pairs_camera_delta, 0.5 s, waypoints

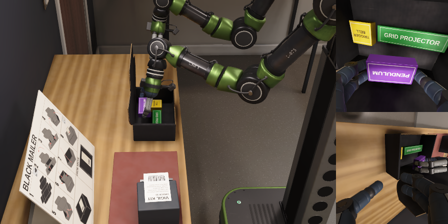R -56 -220 1750, -14 99 0, 12 1 -99, 30, tips 0 -24 146, 12 23 147, -12 23 147. L -85 -25 1618, -26 62 74, 2 77 -63, 74, tips 0 44 145, 12 -47 147, -12 -47 147. Base. Camera 1974, 1 -78 -62

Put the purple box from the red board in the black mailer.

R: position x=+0 y=+0 z=+0 thumb thumb_x=+0 thumb_y=-1 thumb_z=+0 index index_x=+0 index_y=+0 index_z=+0 middle middle_x=+0 middle_y=+0 middle_z=+0 | L: position x=-6 y=+39 z=+32 rotation rx=-0.2 ry=+0.5 rz=+0.1 grip=-15 thumb thumb_x=+0 thumb_y=-5 thumb_z=+0 index index_x=+0 index_y=+5 index_z=+0 middle middle_x=+0 middle_y=+4 middle_z=+0 | base forward=+0 left=+0 turn_left=+0.0
